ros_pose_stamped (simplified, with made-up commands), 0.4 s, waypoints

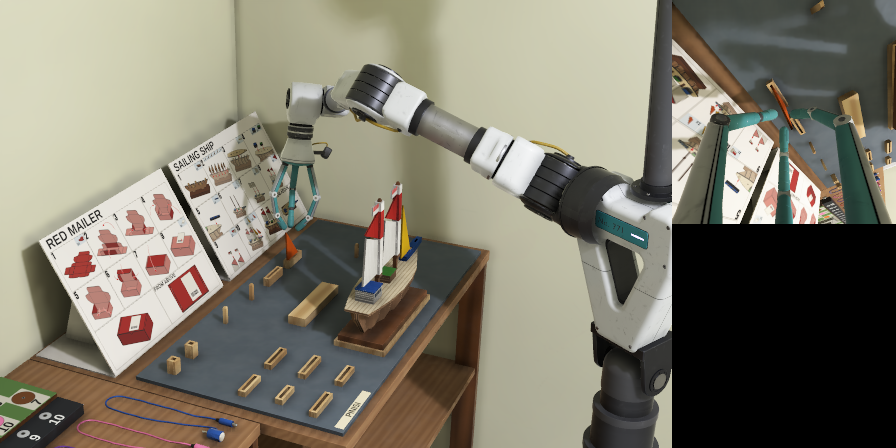R 252 -824 110, 20 14 -97, 44 87 22, 24, tips 0 -18 200, 16 9 200, -16 9 200. Base. Camera 1389 1097 1118, -50 -76 -41, -84 55 1
pose: {position: {x: 0.2522, y: -0.8242, z: 0.1104}, orientation: {x: 0.237, y: 0.963, z: 0.094, w: 0.083}}
gripper: {position: 0.0237}
thumb: {thumb_x: 0.0000, thumb_y: -0.0184, thumb_z: 0.1996}
index: {index_x: 0.0157, index_y: 0.0088, index_z: 0.1998}
middle: {middle_x: -0.0159, middle_y: 0.0092, middle_z: 0.1998}
base: {forward: 0.0000, left: 0.0000, turn_left: 0.000}

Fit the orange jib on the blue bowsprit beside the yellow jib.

pose: {position: {x: 0.2531, y: -0.8250, z: 0.0554}, orientation: {x: 0.233, y: 0.969, z: 0.061, w: 0.059}}
gripper: {position: 0.0238}
thumb: {thumb_x: 0.0000, thumb_y: -0.0181, thumb_z: 0.1995}
index: {index_x: 0.0154, index_y: 0.0088, index_z: 0.1998}
middle: {middle_x: -0.0154, middle_y: 0.0088, middle_z: 0.1997}
base: {forward: 0.0000, left: -0.0002, turn_left: 0.000}
